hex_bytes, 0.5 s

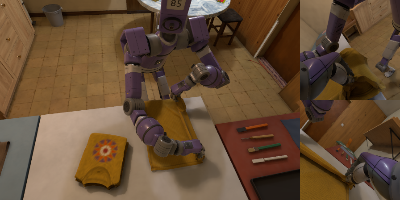R 279 839 344, 49 87 -3, 86 -48 18, 0, tips 15 40 125, 22 52 126, 4 51 126, -13 47 122. L 197 807 661, 8 100 1, 98 -8 18, 0, tips 14 -39 125, 20 -51 126, 4 -50 125, -13 -47 122. Base. Camera 1695, 4 79 62, 100 -5 0

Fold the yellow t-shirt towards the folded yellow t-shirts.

80777281A7017FE812FFF8008008008008008008008008008008008008066C78DC7718007FEFF2800800800800800800800800800800800800800800800
